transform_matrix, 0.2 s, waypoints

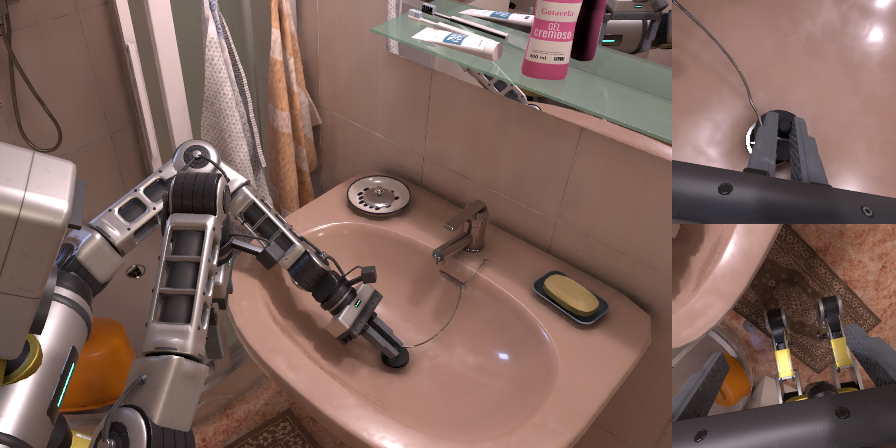R 338 45 980, 0 0 -100, 0 -100 0, 110. L 606 196 726, 72 -39 -57, -48 -88 0, 13. Camera 493 -571 1653, 1 77 -64, 100 -1 0
right matrix: 1.000 0.000 0.000 0.338 0.000 -1.000 0.001 0.045 0.000 -0.001 -1.000 0.980; gripper: 0.110
left matrix: 0.503 -0.476 0.721 0.606 -0.273 -0.880 -0.389 0.196 0.820 -0.001 -0.573 0.726; gripper: 0.013

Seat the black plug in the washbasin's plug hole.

left matrix: 0.501 -0.483 0.718 0.606 -0.277 -0.875 -0.396 0.195 0.820 -0.001 -0.573 0.716; gripper: 0.000
